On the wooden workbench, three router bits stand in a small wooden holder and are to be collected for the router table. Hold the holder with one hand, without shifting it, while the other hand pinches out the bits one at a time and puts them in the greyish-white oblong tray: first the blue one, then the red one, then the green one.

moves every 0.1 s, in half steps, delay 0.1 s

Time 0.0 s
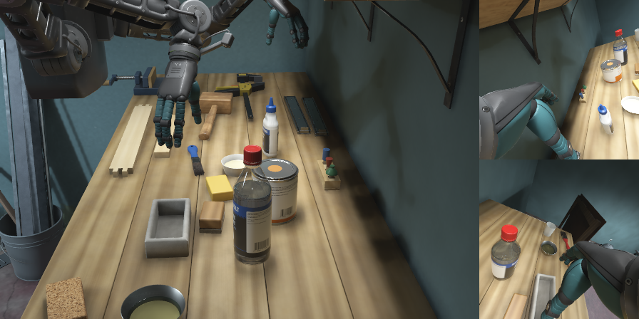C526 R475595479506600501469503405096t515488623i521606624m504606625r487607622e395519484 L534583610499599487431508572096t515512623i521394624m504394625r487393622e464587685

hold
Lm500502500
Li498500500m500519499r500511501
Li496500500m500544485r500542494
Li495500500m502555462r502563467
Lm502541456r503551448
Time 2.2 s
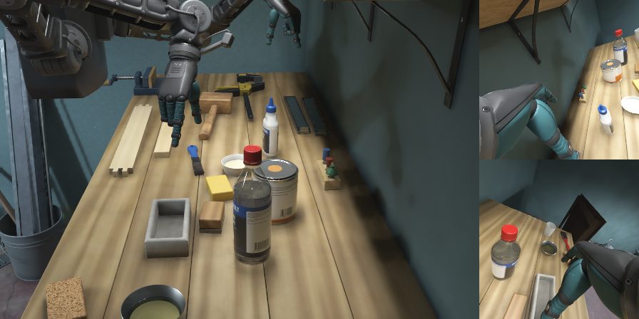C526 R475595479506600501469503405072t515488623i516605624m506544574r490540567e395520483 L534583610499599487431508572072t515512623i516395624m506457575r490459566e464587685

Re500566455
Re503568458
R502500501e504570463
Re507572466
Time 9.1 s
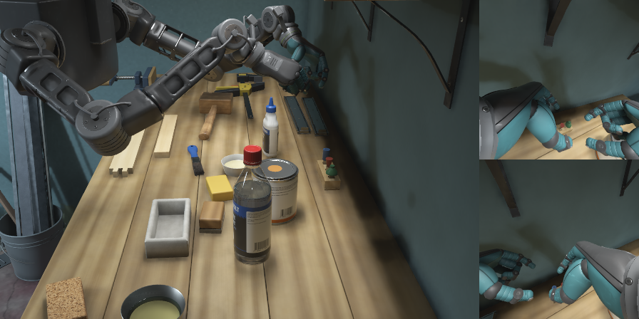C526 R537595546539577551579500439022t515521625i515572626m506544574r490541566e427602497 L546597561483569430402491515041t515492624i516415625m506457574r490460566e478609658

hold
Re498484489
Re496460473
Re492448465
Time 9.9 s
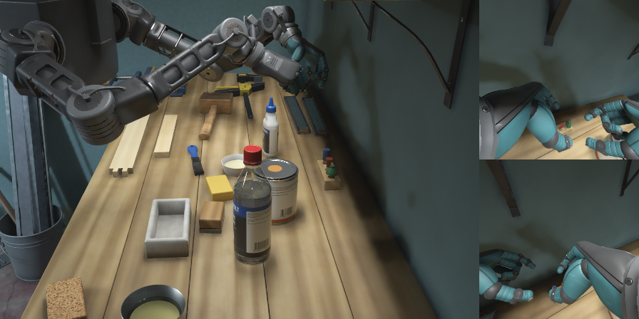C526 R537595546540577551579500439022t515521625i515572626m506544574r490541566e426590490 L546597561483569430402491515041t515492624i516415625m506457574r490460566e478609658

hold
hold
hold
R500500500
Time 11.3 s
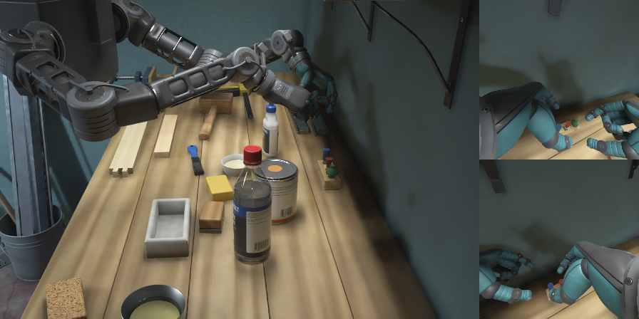C526 R545614542539577551579500439022t515521625i515572626m506544574r490541566e426590490 L553616558482569430402490515041t515492624i516415625m506457574r490460566e476613655

R527570487 L528570489
R523558490e511512517 L524558492500500500500
R518542492500502500500e509506514 L517544494
R513530494 L514530497
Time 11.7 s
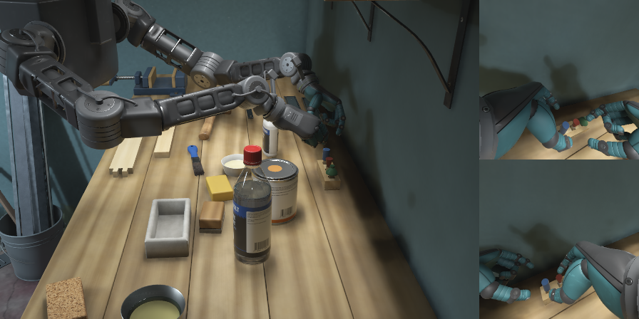C526 R550629540539577551579500439022t515521625i515572626m506544574r490541566e427596494 L559631556482569430402490516041t515492624i516415625m506457574r490460566e475614651

R505518498 L505516498
hold
hold
hold
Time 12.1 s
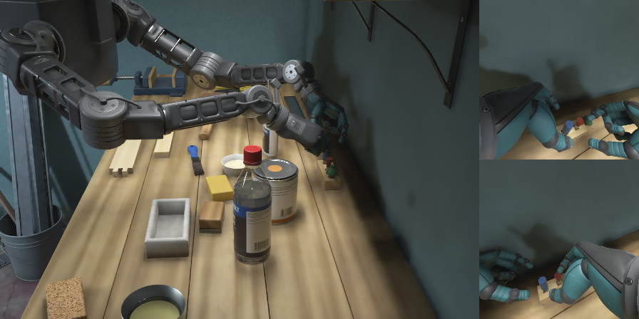C526 R552633539540577551579500438022t515521625i515572626m506544574r490541566e428597496 L561635555482569430402491516041t515492624i516415625m506457574r490460566e475614649

hold
L500514500
L500530500
L498548499
R500500500 L497554497
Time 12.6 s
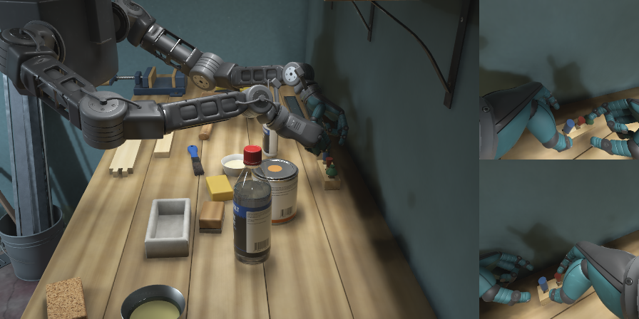C526 R552633539540577550579500438022t515521625i515572626m506544574r490541566e428597496 L561637556482569430402491515041t515492624i516415625m506457574r490460566e474615649

L497554492
L495548490
L495538485
L496528483i500501500
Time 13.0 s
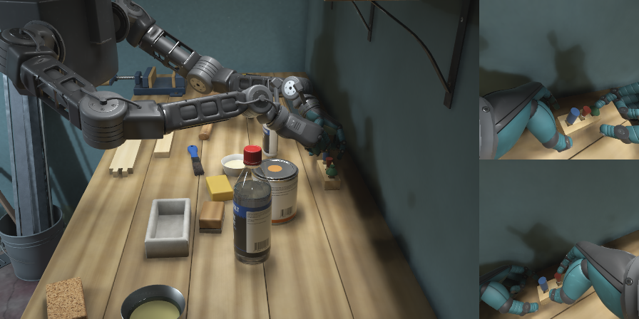C526 R552633539540577550579500438022t515521625i515572626m506544574r490541566e428596496 L560648554482569430402490516041t515492624i516415625m506457574r490460566e472617647

L498520484t500495500i500506500m500500499r500500499
L496514488t500497500i500502500m501500500r499500500
L498508493t500493500i500506500m500500499r500500499
Lt499500500i500499500m500500501r500500501
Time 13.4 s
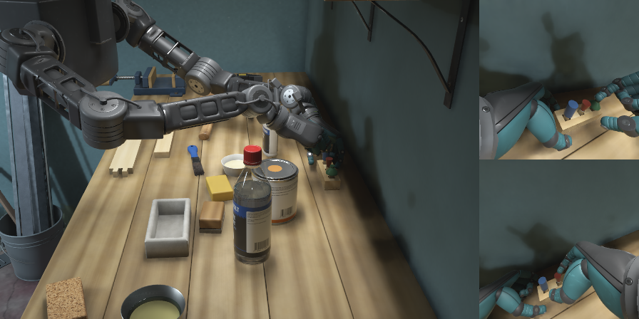C526 R552633539540577550579500438022t515521625i515572626m506544574r490541566e428596496 L559652551482569430402491516036t515489624i516419625m506457574r490460566e471617644

Lt500501500
Lt500496500i499505500
Lt500489500i499512500
Lt500488500i500512500r500500499
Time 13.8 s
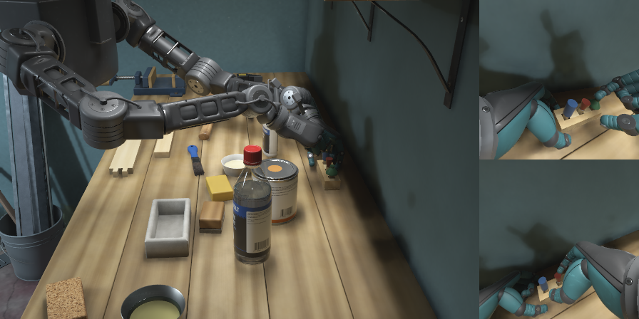C526 R552633539540577550579500438022t515521625i515572626m506544574r490541566e428596496 L559653551482569430402491516031t515486625i515422625m506457575r490460567e471617644

Lt500498500i500502500m500500499
Lt500496499i501505499m500500498r500500498
Lt501489497i502512497m500500497r500500497
Lt501485496i502516496m500500497r500500497
Lt501486497m500500497r500500497
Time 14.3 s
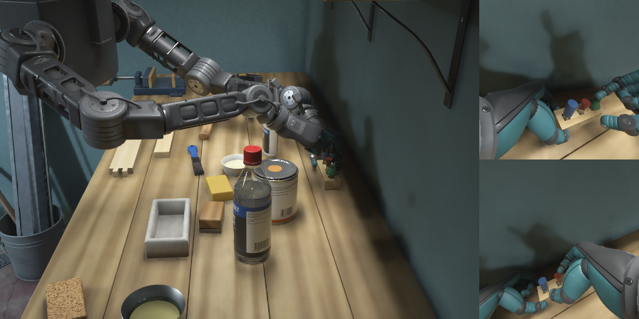C526 R552633539540577550579500438022t515521625i515572626m506544574r490541566e428597496 L559653551482569430402491515022t515479624i515428625m506457572r490460564e471617644

Lt501483496i502517496m500500497r500500497
Lt501483497m500500497r500500497
Lm500500497r500500497
Lm500500497r500499497
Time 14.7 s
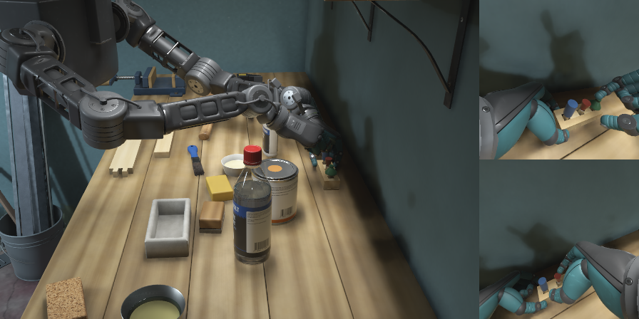C526 R552633539540577550579500438022t515521625i515572626m506544574r490541566e428596496 L559653551482569430402491515022t515479624i515428625m506456569r490460560e471617644

R507502505
R516508513 Lm500500497r500499498
R524516520
R527522523
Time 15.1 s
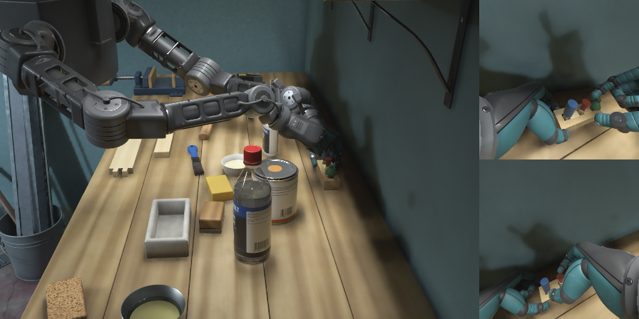C526 R554634541540577551579500438022t515521625i515572626m506544574r490541566e429597497 L559653551482569430402491515022t515479624i515428625m506456565r490458557e471617644

R525526525 Lt502484496m500499498r500499499
R522524521
R515522517
R511516511
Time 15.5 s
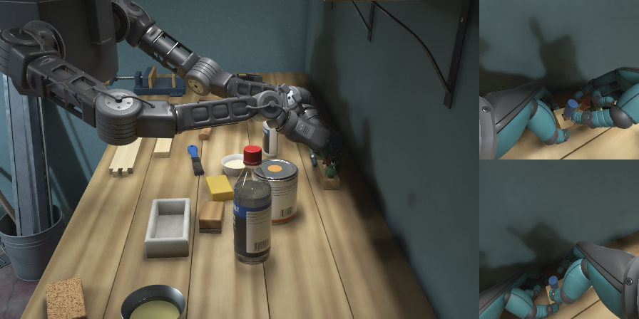C526 R559639545539577551579500438022t515521625i515572626m506544574r490541566e434598504 L559653551482569430402491515022t515479624i515428625m506455563r490457556e471617644

R506512507
hold
hold
hold
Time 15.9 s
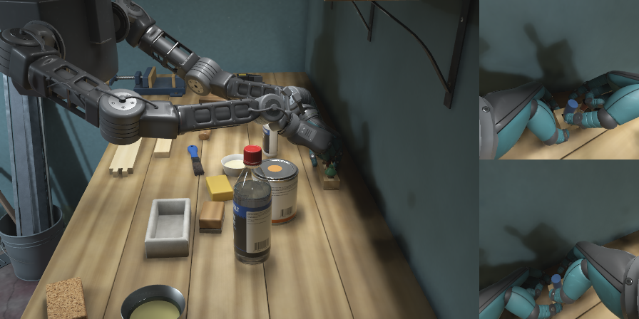C526 R560641546540577550579500438022t515521625i515572626m506544574r490541566e435599507 L559653551482569430402491515022t515479624i515428625m506455563r490457556e471617644

R499500502t500502500i500498500
Rt501507499i501494499m500500499r500500499
Rt501506500i500495500m500500501r500499500
Rt500512500i500488500m500500501
Rt500501500i500499500
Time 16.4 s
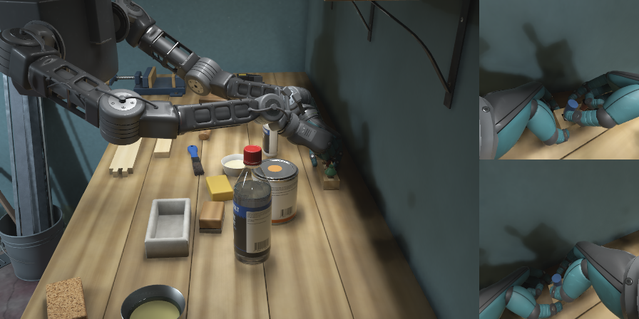C526 R560641546540577550579500438013t515527624i516567625m506543574r490540566e435599507 L559653551482569430402491515022t515479624i515428625m506455563r490457556e471617644

Rt500507498i501493498m500500498r500501498
Rt500501499i500497499m500500499r500501500
Rt500505499i500493499m500500499r500500499
R500500500t501509498i501490498m500500497r500500498
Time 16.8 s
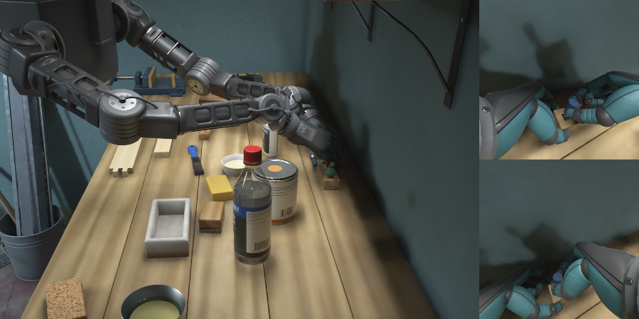C526 R560641546540577550579500438007t515531624i516562625m506544573r490541565e435599507 L559653551482569430402491515022t515479624i515428625m506455563r490457556e471617644

Rt501512497i502489497r500500497
Rm500500497r500500497
Rm500500497r500500497
Rm500500497
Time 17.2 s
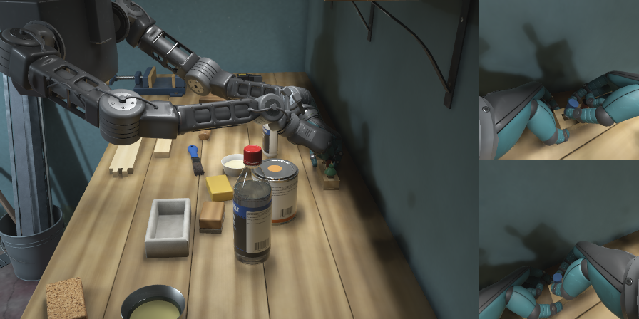C526 R560641546540577550579500438005t515532624i516560625m506544570r490540562e435599507 L559653551482569430402491515022t515479624i515428625m506455563r490457556e471617644

Rm500500497r500501497
hold
R500494500m500500497r500501497
R500482500
R500462500
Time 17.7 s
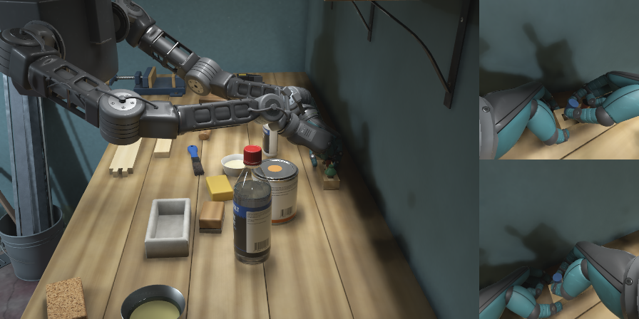C526 R559641546540577550579500438005t515532624i516560625m507544567r490541558e435599507 L559653551482569430402491515022t515479624i515428625m506455563r490457556e471617644

R499444497m500501498r500501498
R482434491500506500500e489474468 Lt503484497
R455436478500512500500e472478444
R428448466500518500500
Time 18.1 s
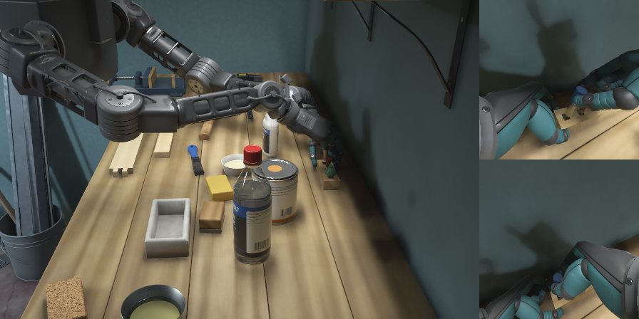C526 R558631546540577550578500437006t515532624i516560625m507545564r490542556e434596504 L559653551482569430402491515022t515479624i515428625m506455563r490457556e471617644

R409464458500520500500
R400480455500522500500
R396490453500522500500
R397498450500522500500e427502440
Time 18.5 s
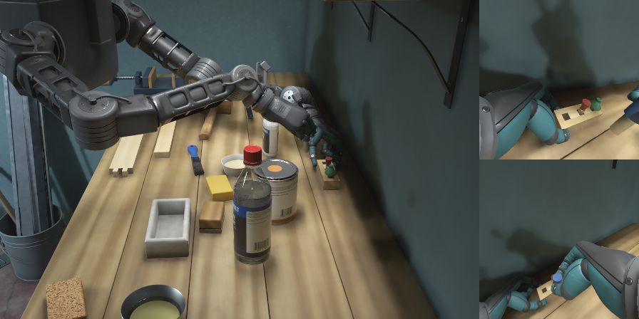C526 R542623538547577544568500427006t515532624i516560625m507545563r490543556e423595489 L559653551482569430402491516022t516479624i516428625m506455563r490457556e471618644

R398500448502522501500e425496443
R399500444501522503500e423496449
R402500443499522502500e422494453
R405500440500522500500e419486456
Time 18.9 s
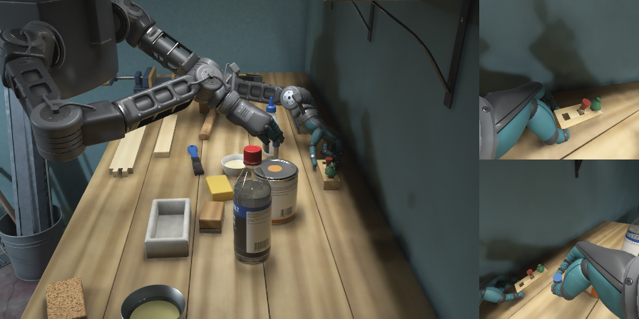C526 R521622527553576536556500417006t515532624i516560625m507545563r490543556e408595478 L559653551482569430402491516022t516479624i516428625m506455563r490457556e471618644

R407500436500522500500
R409500430501522503500
R412500427499522502500
R417500425500522500500
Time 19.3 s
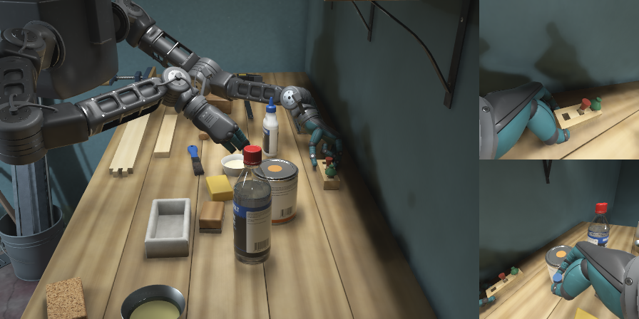C526 R503622514558576527543500410006t515532624i516560625m507545563r490543556e391592469 L559653551482569430402491516022t516479624i516428625m506455563r490457556e471617644

R421500422500522500500
R425500417502522501500
R428498414500524500500
R431498413499522502500
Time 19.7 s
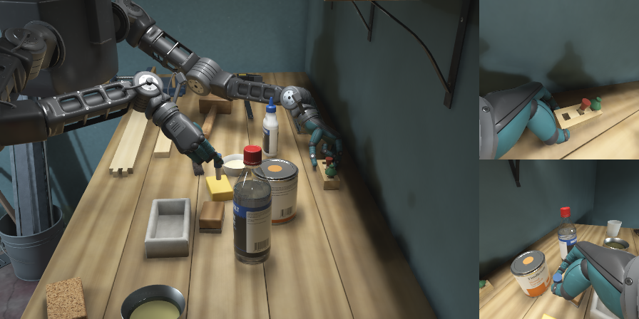C526 R486622498562576518528500404006t515532624i516560625m507545563r490543556e373587465 L559653551482569430402491516022t516479624i516428625m506455563r490457556e471617644

R434502415499522502500
R439502419500520500500
R444506429500518500500
R452508441500516500500
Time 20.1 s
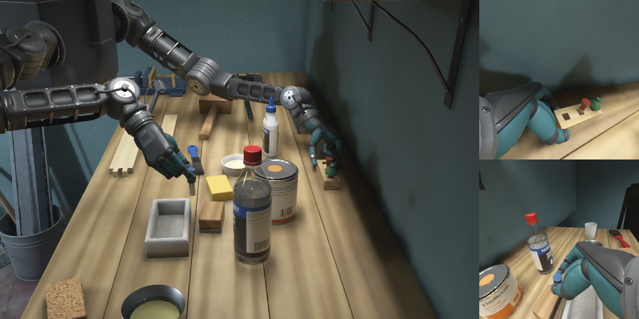C526 R473622480564576508513500401006t515532624i516560625m507545563r490543556e356578464 L559653551482569430402491516022t516479624i516428625m506455563r490457556e471617644

R463514451499512502500t502510497m500500499r500501500
R473518464500508500500
R483522476500504500500
R491518490500502500500
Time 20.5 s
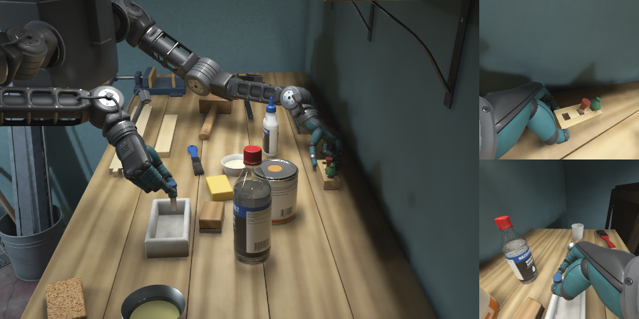C526 R465624470564577503505500400006t515532624i516560625m507545563r490543555e348572466 L559653551482569430402491516022t516479624i516428625m506455563r490457556e471617644

R499510497
hold
hold
hold
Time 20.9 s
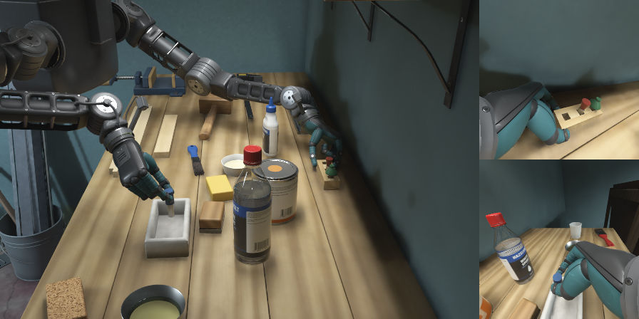C526 R464627468564577502504500400006t515532624i516560625m507545563r490544556e347572466 L559653551482569430402491515022t516479624i516428625m506455563r490457556e471617644

R503512499
R504526500
R506538500
R504542501
R502538501
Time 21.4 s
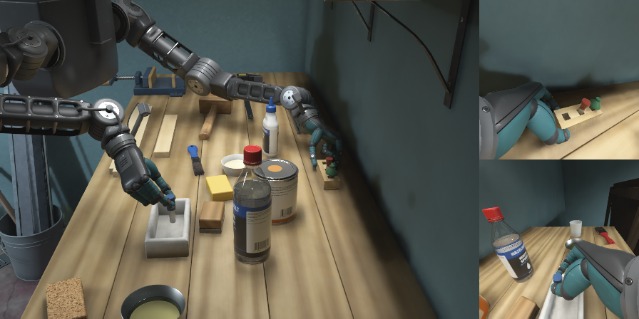C526 R465631468564577502504500400006t515532624i516560625m507545563r490544556e349574466 L559653551482569430402491515022t516479624i516428625m506455563r490457556e471617644

R500534500
R500526500
R500518500
R500508500
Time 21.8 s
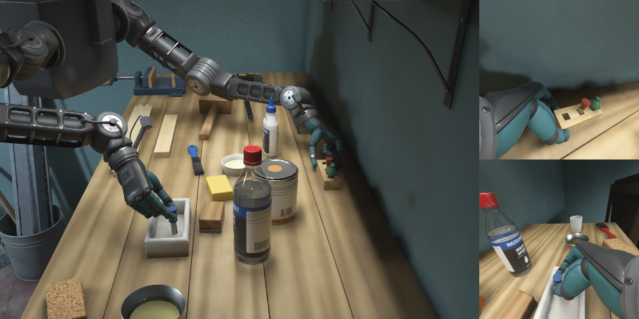C526 R465638468564577502504500400006t515532624i516560625m507545563r490544556e351576465 L559653551482569430402491515022t516479624i516428625m506455563r490457556e471617644

R500504500
hold
hold
hold
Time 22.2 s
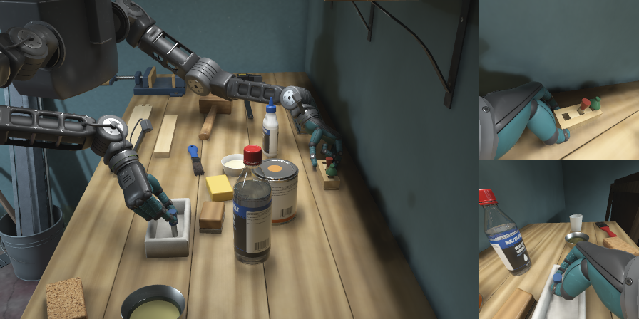C526 R465640468564577502504500400006t515532624i516560625m507545563r490544556e351577465 L559653551482569430402491515022t516479624i516428625m506455563r490457556e471617644

R500500500
R500504500
R500508500
R500508500
R500508500
R500508500
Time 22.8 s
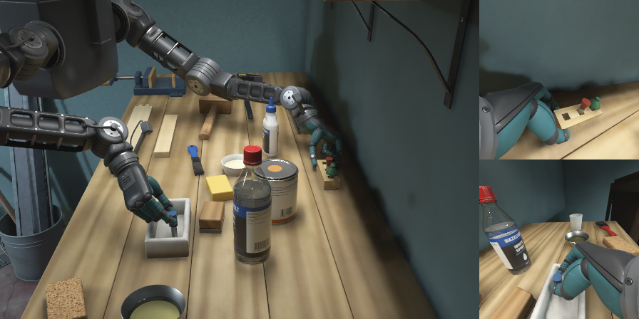C526 R465641468564577502504500400006t515532624i516560625m507545563r490544556e351577465 L559653551482569430402491515022t516479624i516428625m506455563r490457556e471617644

R500500500
R500498500
hold
hold
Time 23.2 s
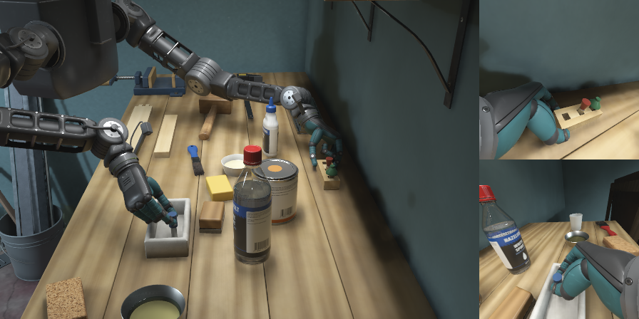C526 R465641468564577502504500400006t516532624i516560625m507545563r490544556e351577465 L559653551482569430402491516022t516479624i516428625m506455563r490457556e471617644

hold
hold
hold
Rt500505499i500495499
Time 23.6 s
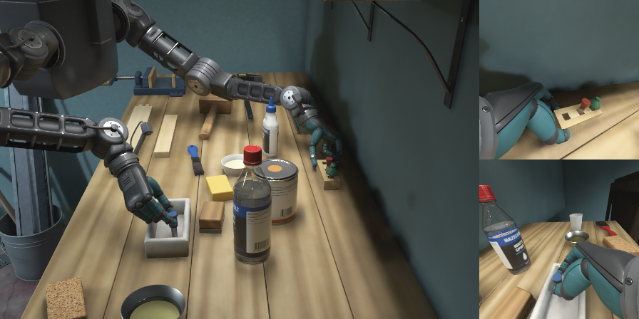C526 R465641468564577502504500400006t516532624i516560625m507545563r490544556e351577465 L559653551482569430402491515022t516479624i516428625m506455563r490457556e471617644

Rt500499500i500501500
Rt500497500i500502500
Rt500496500i500504500
Rt500494500i500507500m500499503r500499503
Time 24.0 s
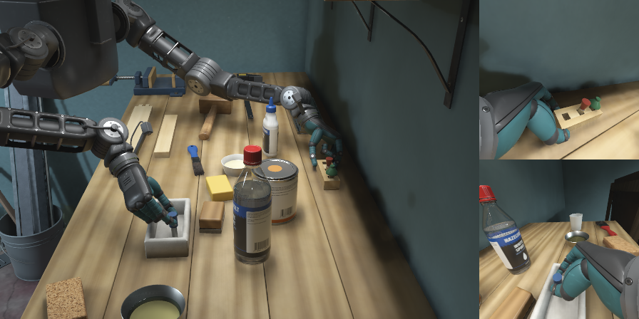C526 R465641468564577502504500400009t516529624i516562625m507545563r490544556e351577465 L559653551482569430402491515022t516479624i516428625m506455563r490457556e471617644

Rt500496500m500499504r500497506
Ri499504500m500500506r500497506
Rm500500506r500498506
Rm500500506r500500505
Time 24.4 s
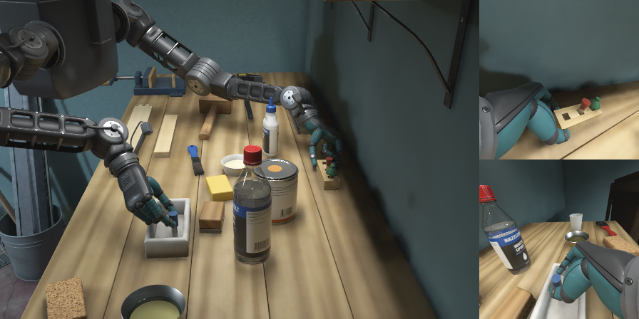C526 R465641468564577502504500400016t516525624i515569625m507544568r490540561e351577465 L559653551482569430402491515022t516479624i516428625m506455563r490457556e471617644

Rm500500502
Rm500500502r500500502
Rm499500502
Rt500499500
R502498501m500500502
R502484501
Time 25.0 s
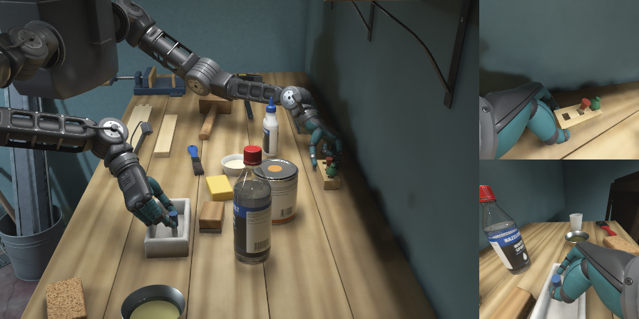C526 R465641468564577502504500400017t515525624i515569625m506544573r490540566e351577465 L559653551482569430402491515022t516479624i516428625m506455563r490457556e471617644

R500466500m500500501
R500444500500496500500
R504430501500494500500t500497500i500503500
R511414504500488500500
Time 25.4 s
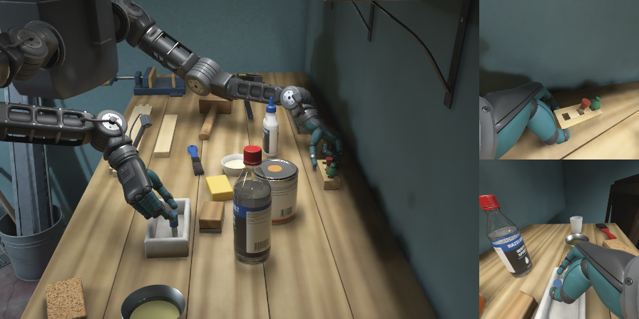C526 R465635469564577503504500400017t515524624i515569625m506543574r490540566e350575466 L559653551482569430402491516022t516479624i516428625m506455563r490457556e471617644

R522404511500484500500
R536400523500480500500
R550408532500480500500
R565422542500480500500
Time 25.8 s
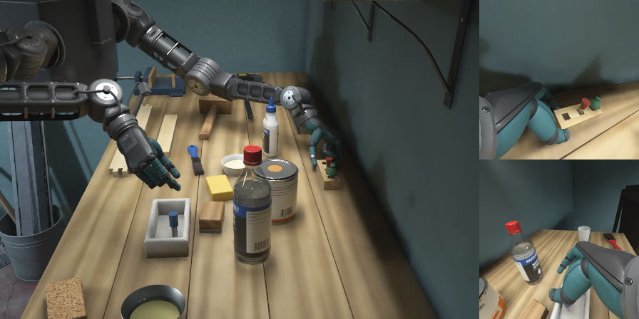C526 R469617471564577509514500401021t515521624i515572625m506544574r490540566e348572466 L559653551482569430402491515022t516479624i516428625m506455563r490457556e471617644

R577438549500480500500
R586456555500478500500 Lt501483496
R591468559500480500500
R592480561500480500500e604534504
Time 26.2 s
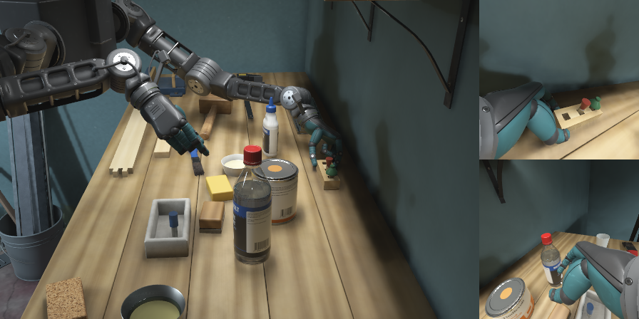C526 R484603481561577518529500404021t515521624i515572625m506544574r490540566e362579464 L559653551482569430402491515022t516479624i516428625m506455563r490457556e471617644

R594490562500480500500e603532512
R593500559499480497500e596528518
R592510561501480498500
R592520561501480498500
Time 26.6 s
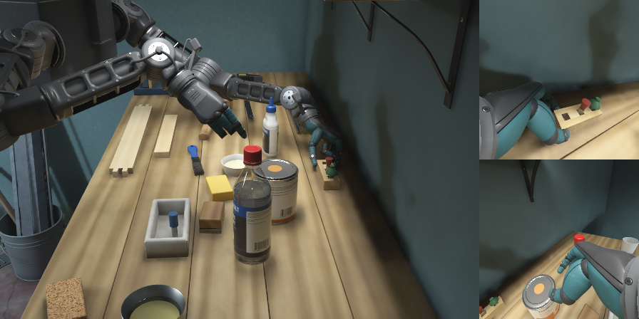C526 R502601494558577527542500409021t515521624i515572625m506544574r490540566e383586466 L559653551482569430402491515022t515479624i516428625m506455563r490457556e471617644

R591528559500480500500
R589538558498480499500
R585544557498480499500
R583554556501480498500e566520540
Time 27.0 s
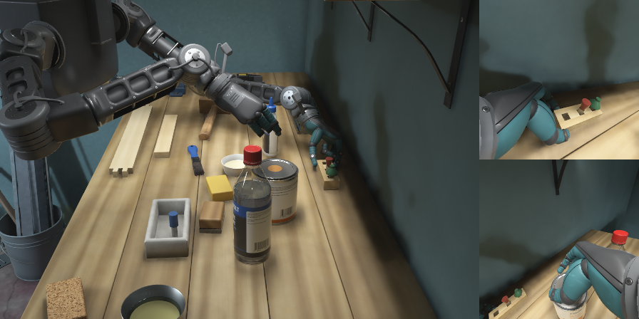C526 R521606506554577535555500416021t515521624i515572625m506544574r490540566e401591473 L559653551482569430402491515022t515479624i516428625m506455563r490457556e471618644

R580558553501480498500
R579562550500480500500
R577564549500480500500
R574562548501482498500
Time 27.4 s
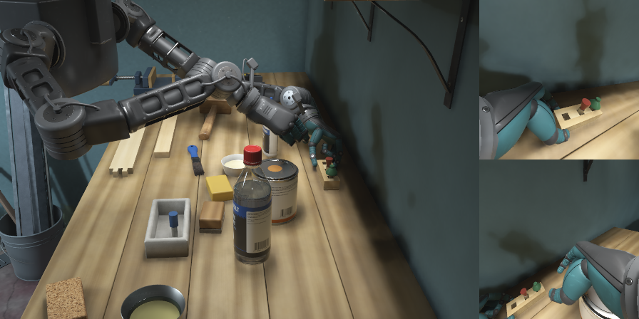C526 R537617517548577542566500425021t515521624i515572625m506544574r490540566e414596482 L559653551482569430402491515022t515479624i516428625m506455563r490457556e471618644

R568562546501482498500
R559558542500484500500
R551554539500486500500
R543548534500490500500e536504546
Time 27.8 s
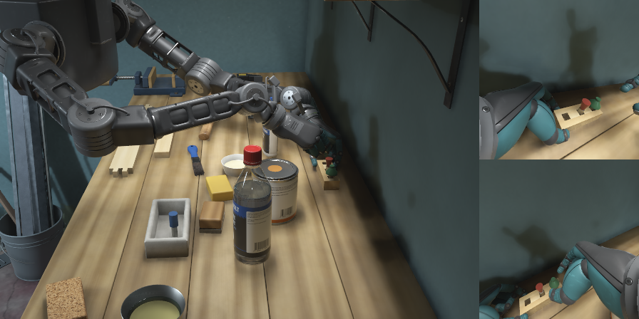C526 R551630527542577548575500434021t515521624i515572625m506544574r490540566e425599493 L559653551482569430402491515022t515479624i516428625m506455563r490457556e471618644

R533546530500494500500
R525536525
R517532522
R513526516
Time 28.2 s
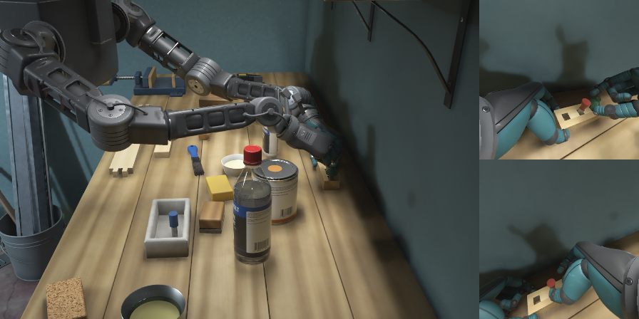C526 R558638534540577550579500438021t515521624i515572625m506544574r490540566e431601502 L559653551482569430402491515022t515479624i516428625m506455563r490457556e471617644

R509518510500500500500
R505508504
R501502503
hold
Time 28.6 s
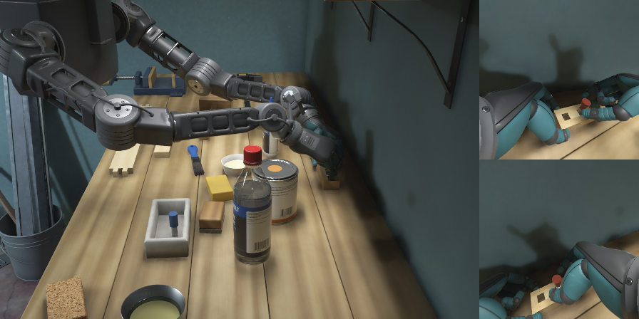C526 R560642536539577550579500438021t515521624i515572625m506544574r490540566e433602506 L559653551482569430402491515022t515479624i516428625m506455563r490457556e471617644

hold
Rt500501501i500499500
R499498497t500503500i500496499
Rt501508499i501492499m500500497r500500497
R499498497t500505500i500496500m500500501r501500500
Ri499497500m500500501r500500501
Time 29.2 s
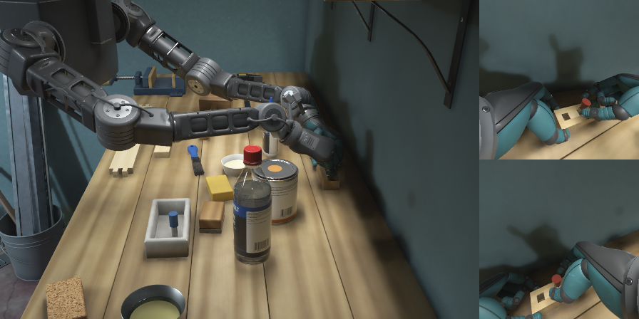C526 R560642536540577550579500438017t516524624i515568625m506543574r490540565e433602505 L559653551482569430402491515022t515479624i516428625m506455563r490457556e471617644

Rt499502501i499498501
Rt500503500i500496500
Rt500505500i501496500
Rt500505500i501494500
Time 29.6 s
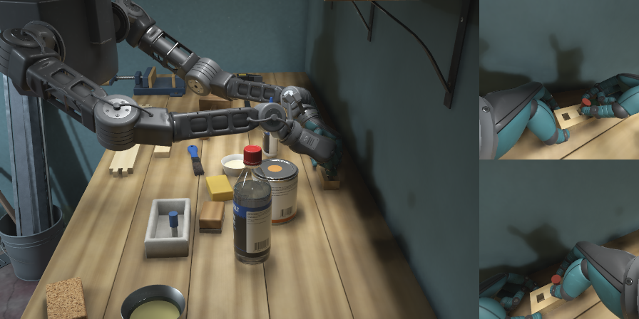C526 R560642536540577550579500438011t515528625i515565626m506543574r490540566e433602505 L559653551482569430402491515022t515479624i516428625m506455563r490457556e471617644

hold
Rt500505500i500495500
Rt500501499i500498499
Rt500506498i500495498m500500499r500500499 Lt503484496
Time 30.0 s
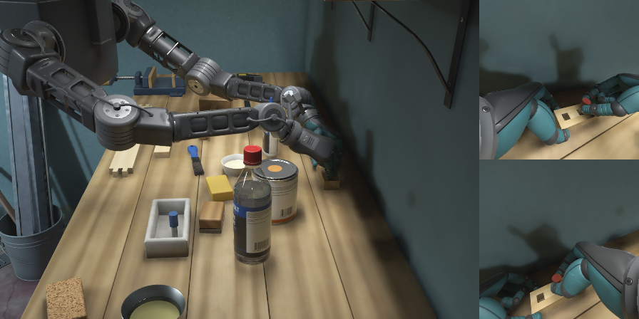C526 R560642536540577550579500438005t515532625i516560626m506543574r490540566e433602505 L559653551482569430402491515022t515479624i516428625m506455563r490457556e471617644

Rt500510497i501491497m500500497r500500497
Rt501512496i502489496
Rm500500497r500500497
Rm500500497r500500497
